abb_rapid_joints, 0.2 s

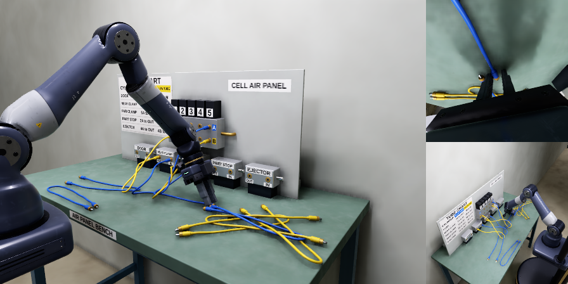R joints 8 56 81 -40 44 105, 558 -168 20, 4 -46 -89, 99 11 -1, 22. Torso joints 548. Base. Camera -146 -756 390, 76 62 -20, 63 -77 -1
MoveAbsJ [7.7,55.8,80.7,-40.0,44.5,105.0], vmax, fine, tool0;
g_MoveTo 21.8;
Set_torso [547.9];
Set_base [0.0,0.0,0.0];

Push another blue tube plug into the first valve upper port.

MoveAbsJ [7.9,55.9,81.1,-39.7,43.4,104.9], vmax, fine, tool0;
g_MoveTo 21.6;
Set_base [0.0,-0.1,0.0];
